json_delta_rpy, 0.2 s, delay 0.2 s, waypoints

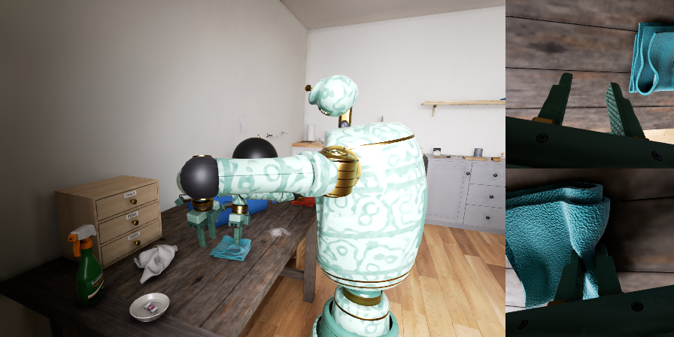R 481 -12 21, -3 19 -98, 11 -98 -19, 14. L 480 202 127, 2 -18 -98, -11 -98 18, 40. Base. Camera -23 922 539, 42 -89 -19, -91 -42 0

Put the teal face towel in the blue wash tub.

{"right": {"position": {"x": 0.8, "y": -1.2, "z": -4.2}, "rotation": {"roll": -0.6, "pitch": -0.1, "yaw": 0.1}, "grip": 0.09}, "left": {"position": {"x": 0.0, "y": -1.2, "z": 0.1}, "rotation": {"roll": 0.0, "pitch": 0.1, "yaw": 0.3}}, "base": {"forward": -0.1, "left": 0.2, "turn_left": 0.0}}
